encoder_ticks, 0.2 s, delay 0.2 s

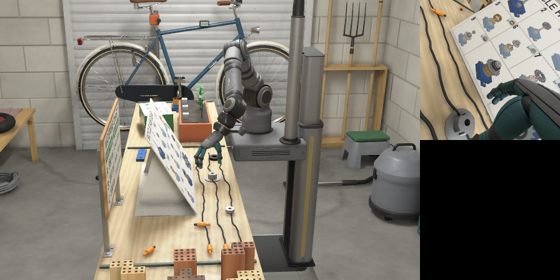R joints -38 32 40 101 -71 47 92, 291 445 62, 0 0 -100, 91 43 0, 67, tips 12 -1 105, 20 79 105, 6 79 105. Torso joints 522. Base. Camera 387 2122 766, -5 -94 -34, -100 6 0
1620,2412,2500,3202,1239,2581,3099,67,12,-1,105,20,79,105,6,79,105,522,0,0,2048

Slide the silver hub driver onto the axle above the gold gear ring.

1620,2412,2496,3208,1233,2574,3107,67,12,-2,104,20,79,105,6,78,105,522,0,0,2048
